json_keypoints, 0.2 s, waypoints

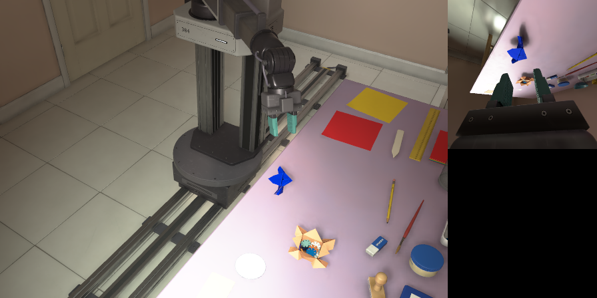R 475 528 892, 27 29 -92, -74 68 0, 40. Base. Camera 1357 907 1615, -64 -41 -64, -55 84 1
{"arm": {"points": [443.2, 493.5, 1002.4, 497.3, 507.7, 892.1, 452.8, 548.5, 892.0]}, "base": [0.0, 0.0, 0.000]}

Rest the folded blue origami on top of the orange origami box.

{"arm": {"points": [443.2, 493.2, 974.5, 497.3, 507.6, 864.2, 452.8, 548.4, 864.2]}, "base": [-0.2, 0.1, 0.000]}
